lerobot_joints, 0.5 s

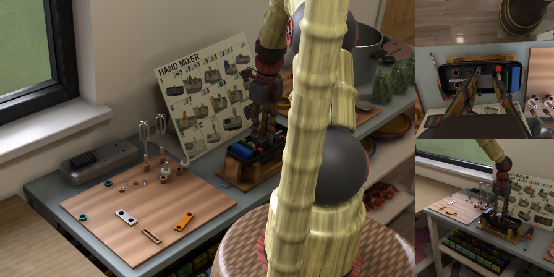R joints 48 46 26 67 0 40 137, 499 -510 123, 0 0 -100, 7 100 0, 39. Torso joints 377. Base. Camera -300 695 1038, 53 -64 -55, -75 -66 5
{"j1.pos": 47.5, "j2.pos": 46.2, "j3.pos": 26.5, "j4.pos": 66.8, "j5.pos": 0.2, "j6.pos": 40.2, "j7.pos": 136.5, "grip.pos": 30, "t1.pos": 377.5, "forward.pos": 0.0, "left.pos": 0.0, "turn_left.pos": 0.0}

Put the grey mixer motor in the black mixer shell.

{"j1.pos": 47.5, "j2.pos": 45.9, "j3.pos": 26.6, "j4.pos": 67.1, "j5.pos": 0.2, "j6.pos": 40.0, "j7.pos": 136.6, "grip.pos": 41, "t1.pos": 377.4, "forward.pos": 0.1, "left.pos": -0.1, "turn_left.pos": 0.0}
